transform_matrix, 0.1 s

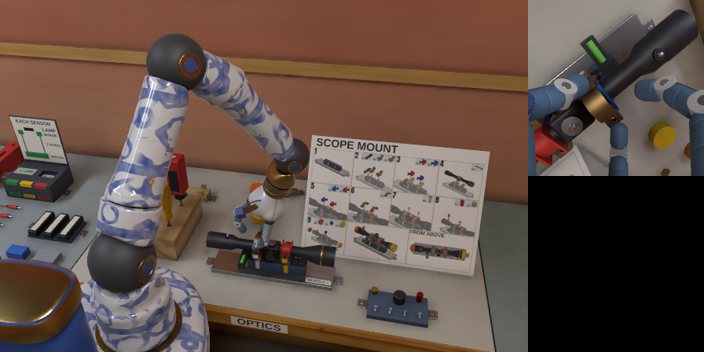R 385 -141 114, 3 36 -93, 90 39 18, 49, tips 0 -35 146, 23 13 144, -29 20 146. Base. Camera -491 -384 915, 80 19 -57, 22 -98 -3
matrix: -0.429 0.903 0.028 0.385 0.846 0.390 0.364 -0.141 0.318 0.180 -0.931 0.114; gripper: 0.049; thumb: 0.000 -0.035 0.146; index: 0.023 0.013 0.144; middle: -0.029 0.020 0.146
base: 0.000 0.000 0.000

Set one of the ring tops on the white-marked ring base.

matrix: -0.428 0.903 0.028 0.386 0.860 0.398 0.318 -0.139 0.276 0.160 -0.948 0.110; gripper: 0.034; thumb: 0.000 -0.030 0.145; middle: -0.023 0.013 0.144
